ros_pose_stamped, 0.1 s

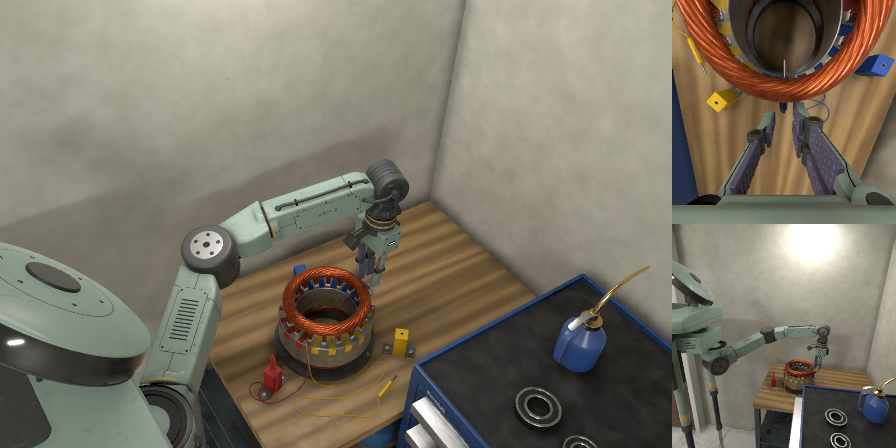R 799 189 936, -7 -1 -100, -4 100 -1, 22. Base. Camera 107 -551 1989, 46 58 -67, 81 -59 5
pose: {position: {x: 0.7989, y: 0.1888, z: 0.9357}, orientation: {x: 0.018, y: -0.999, z: 0.004, w: 0.034}}
gripper: {position: 0.0220}
base: {forward: 0.0000, left: 0.0000, turn_left: 0.000}

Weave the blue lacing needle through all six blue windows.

pose: {position: {x: 0.7989, y: 0.1888, z: 0.9237}, orientation: {x: 0.017, y: -0.999, z: 0.001, w: 0.033}}
